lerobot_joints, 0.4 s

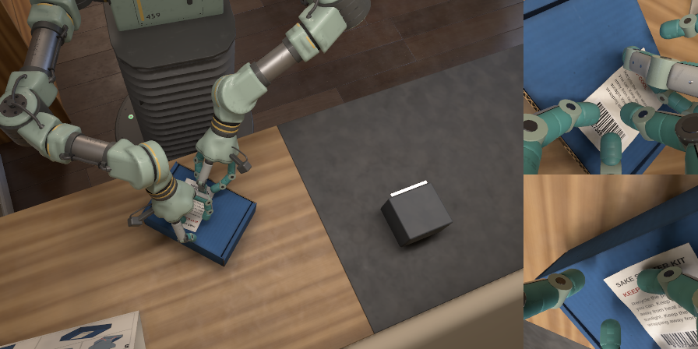R joints 92 24 -82 81 -121 91 43, 628 -62 936, 26 27 -93, -95 26 -19, 48, tips 0 -32 147, 28 16 146, -27 16 147. L joints 120 19 -123 109 -113 43 47, 553 -13 952, 45 -38 -81, 61 -53 59, 20, tips 0 18 146, 16 -9 146, -16 -9 147. Torso joints 276. Base. Camera 980 -70 2024, -36 16 -92, 26 96 6
{"right_j1.pos": 91.9, "right_j2.pos": 24.1, "right_j3.pos": -82.5, "right_j4.pos": 80.7, "right_j5.pos": -121.3, "right_j6.pos": 91.5, "right_j7.pos": 43.4, "right_grip.pos": 34, "right_thumb_x.pos": 0.0, "right_thumb_y.pos": -31.9, "right_thumb_z.pos": 146.7, "right_index_x.pos": 27.6, "right_index_y.pos": 16.5, "right_index_z.pos": 146.5, "right_middle_x.pos": -27.4, "right_middle_y.pos": 15.7, "right_middle_z.pos": 146.8, "left_j1.pos": 120.3, "left_j2.pos": 19.1, "left_j3.pos": -123.0, "left_j4.pos": 108.8, "left_j5.pos": -113.0, "left_j6.pos": 42.7, "left_j7.pos": 47.5, "left_grip.pos": 14, "left_thumb_x.pos": 0.0, "left_thumb_y.pos": 17.6, "left_thumb_z.pos": 146.4, "left_index_x.pos": 15.8, "left_index_y.pos": -9.5, "left_index_z.pos": 146.3, "left_middle_x.pos": -15.8, "left_middle_y.pos": -9.0, "left_middle_z.pos": 146.7, "t1.pos": 276.0, "forward.pos": 0.0, "left.pos": 0.0, "turn_left.pos": 0.0}

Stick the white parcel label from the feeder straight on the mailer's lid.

{"right_j1.pos": 91.8, "right_j2.pos": 24.4, "right_j3.pos": -82.5, "right_j4.pos": 80.9, "right_j5.pos": -121.2, "right_j6.pos": 91.5, "right_j7.pos": 43.3, "right_grip.pos": 42, "right_thumb_x.pos": 0.0, "right_thumb_y.pos": -32.0, "right_thumb_z.pos": 146.7, "right_index_x.pos": 43.6, "right_index_y.pos": 23.8, "right_index_z.pos": 149.3, "right_middle_x.pos": -27.2, "right_middle_y.pos": 15.6, "right_middle_z.pos": 146.5, "left_j1.pos": 117.4, "left_j2.pos": 17.0, "left_j3.pos": -122.7, "left_j4.pos": 109.4, "left_j5.pos": -119.0, "left_j6.pos": 42.8, "left_j7.pos": 52.4, "left_grip.pos": 14, "left_thumb_x.pos": 0.0, "left_thumb_y.pos": 17.6, "left_thumb_z.pos": 146.5, "left_index_x.pos": 16.1, "left_index_y.pos": -10.0, "left_index_z.pos": 146.8, "left_middle_x.pos": -16.3, "left_middle_y.pos": -9.1, "left_middle_z.pos": 146.7, "t1.pos": 275.9, "forward.pos": 0.0, "left.pos": 0.0, "turn_left.pos": 0.0}
